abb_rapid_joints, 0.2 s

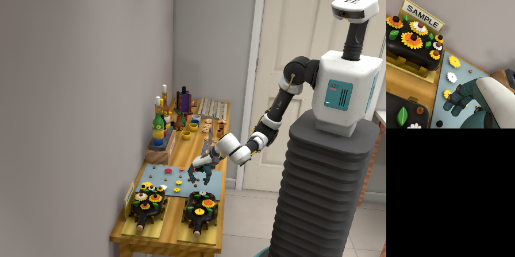R joints -4 18 105 -19 -94 78, 357 -417 103, 0 0 -100, 21 -98 0, 36, tips 15 21 124, 24 73 126, 6 73 125, -10 41 65, -21 40 59. Torso joints 426. Base. Camera 1440 233 977, -75 -48 -45, -55 83 4
MoveAbsJ [-3.7,17.6,105.5,-19.1,-94.0,77.7], vmax, fine, tool0;
g_MoveTo 36.4;
Set_thumb [15.2,21.2,124.2];
Set_index [23.9,72.5,125.6];
Set_middle [6.2,72.6,125.2];
Set_ring [-9.7,41.2,64.5];
Set_little [-21.1,39.6,59.0];
Set_torso [425.7];
Set_base [0.0,0.0,0.0];

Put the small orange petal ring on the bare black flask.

MoveAbsJ [-10.5,27.9,107.9,-9.8,-93.5,86.6], vmax, fine, tool0;
g_MoveTo 36.7;
Set_thumb [15.5,21.2,124.2];
Set_index [23.9,71.7,125.6];
Set_middle [6.2,72.5,125.1];
Set_ring [-9.7,40.2,65.4];
Set_little [-21.1,38.6,59.9];
Set_base [-0.1,0.0,0.0];
